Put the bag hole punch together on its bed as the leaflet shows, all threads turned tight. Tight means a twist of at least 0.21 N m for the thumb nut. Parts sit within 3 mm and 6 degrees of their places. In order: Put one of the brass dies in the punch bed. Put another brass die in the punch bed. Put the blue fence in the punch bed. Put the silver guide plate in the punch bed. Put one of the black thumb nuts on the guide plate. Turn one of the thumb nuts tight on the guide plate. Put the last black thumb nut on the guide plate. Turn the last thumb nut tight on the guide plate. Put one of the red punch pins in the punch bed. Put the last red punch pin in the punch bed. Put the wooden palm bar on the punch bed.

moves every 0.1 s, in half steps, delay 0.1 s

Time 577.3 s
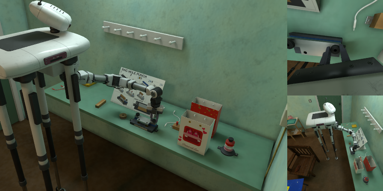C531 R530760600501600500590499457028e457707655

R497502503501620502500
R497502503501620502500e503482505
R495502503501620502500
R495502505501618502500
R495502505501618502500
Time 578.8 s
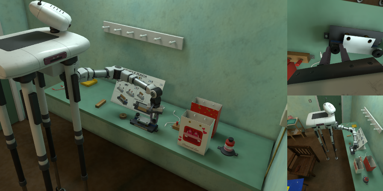C531 R530760599500600499410501543028e460693657

R502502511502618500500e500492502
R502502511502618500500e502490500
R502502511502618500500e502488500
R502502511502618500500e502490500
R502502509502618500500
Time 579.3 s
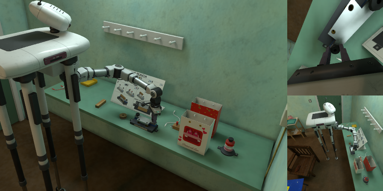C531 R529760599500600499491501600028e460691657

R502502509500612498510
R503502507500576500508
R503502507502534500500
hold
hold
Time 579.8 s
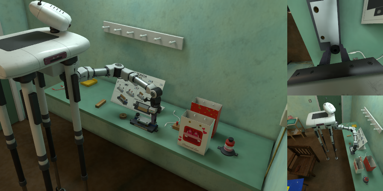C531 R530760600500600500544500590036e460689657

hold
hold
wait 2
R500500500500452500500
R500500500498402500500
R500500500499376498500
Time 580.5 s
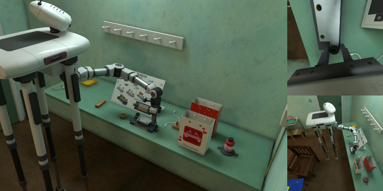C531 R530760600500600499503501600037e460690657

R502500500500374498500e498516500
R502500500500374500500
R500500500500374500500
R500500500500374500500
R500500500500374500500
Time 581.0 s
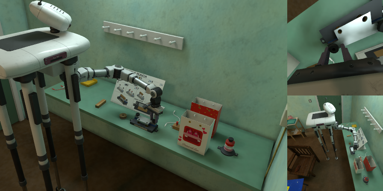C531 R530760600500600499412501547036e459693658

R500500500500374500500e496518499
R500500500500374500500
R500500500500374500500
R500502500500374500500
R500502500500374500500
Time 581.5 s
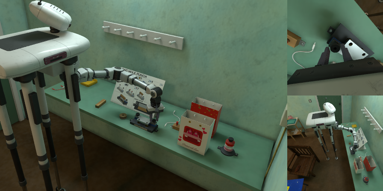C531 R530760600500600499413500451036e459697657

R500500500500374498500e496518499
R500498500502374499500
R500500500500376500500
R500500500500376500500e497524493
R500500500500374500500
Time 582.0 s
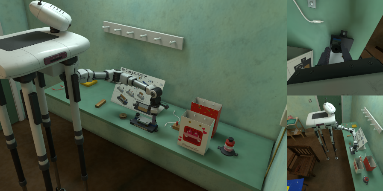C531 R530760600500600500505500400037e458701656

R500500500500374500500
R502500500500374500500
R500500500502374500500
R500502500502374500500e496528489
R499502498500374500500
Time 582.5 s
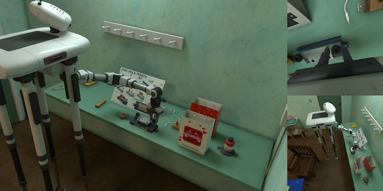C531 R530760600500600500592500460036e457707654

R500500500500374500500
R500498500502374500500
R500500500502382500464
R500502500500422498500
R500502500500466498500
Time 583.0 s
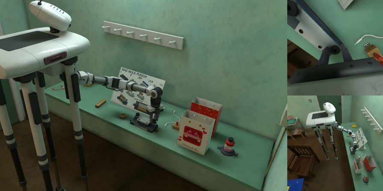C531 R530760600500600500583500555035e456713652

R500500500500492500500
hold
hold
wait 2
R501500502500550500500
R501500502500600500500
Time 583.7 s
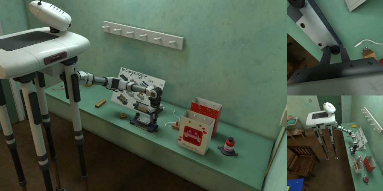C531 R529760600500600500582500557028e456713652

R502500500500624500500e506476510
R502500500500626500500
R500500500500626500500
R498500501500626500500
R498500501500626500500
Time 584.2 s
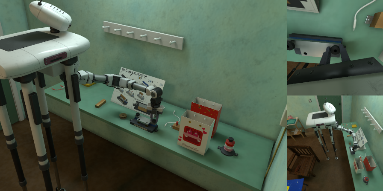C531 R530760600501600500583500444028e458706655

R496500501500626500500
R495500503500626502500e501482506
R495500503501626502500
R495500505501626502500
R495500505501626502500
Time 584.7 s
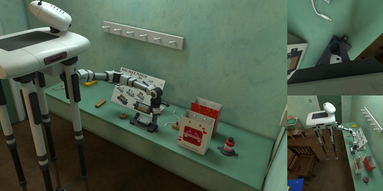C531 R531760600501600500498500400028e459700656

R494500507501626502500
R494500509501626502500e501488504
R494500509502626500500
R495500511502624500500
R495500511504624501500
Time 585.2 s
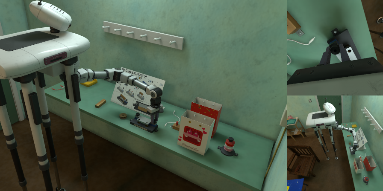C531 R530760599501600498405501468028e459696657

R497500512504626501500
R499500512504626501500
R499500512502624500500
R501500513502624500500e502490500
R501500513502624499500e499490504
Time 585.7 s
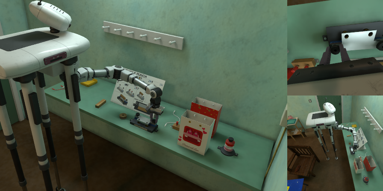C531 R529760599500600498422501562028e460692657

R504500511502626499500e500492502
R504500511502626499500
R504500509502624499500
R504500509500616498510
R504500507500578498508
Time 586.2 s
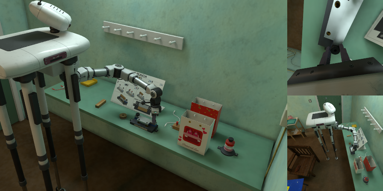C531 R529760600499600499530501595028e460690657

R504500507502536499500
hold
hold
hold
hold
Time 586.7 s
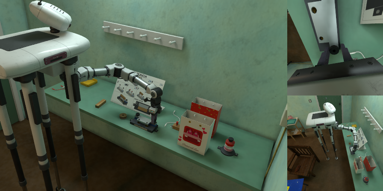C531 R530760600500600500545500590036e460689657

hold
hold
R500500500500450500500
R500500500500402500500
R500500500500376500500e495512503
R500500500500374498500
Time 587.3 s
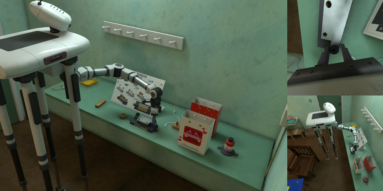C531 R530760600500600500492500600037e460690657

R500500500500374498500
R502500500500374500500e496516501
R502500500500374500500
R500500500500374500500
R499500498500374498500
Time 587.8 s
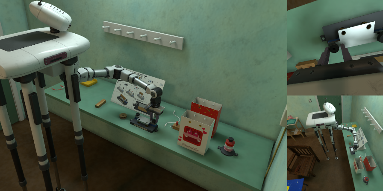C531 R530760600500600500403500526036e459693657

R498500500500374500500
R500500500500374500500e497522497
R502500500500374500500
R500502500500374498500
R500500500500374498500
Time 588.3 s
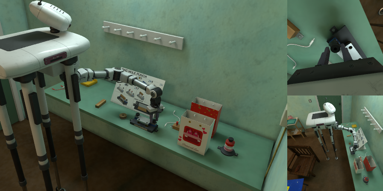C531 R530760600501600500434500425036e459698657

R500500500500374500500
R500500500500374500500
R500500500500376500500
R500500500500376498500e495524497
R500500500500374500500
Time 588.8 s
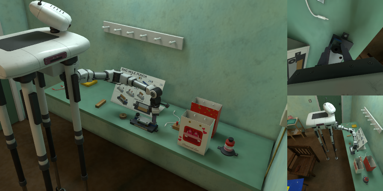C531 R530760600501600500527500404036e458702656

R500500500500374500500
R500500500500374500500
R500500500502374500500e496528489
R500500500500374500500
R500500500500374500500
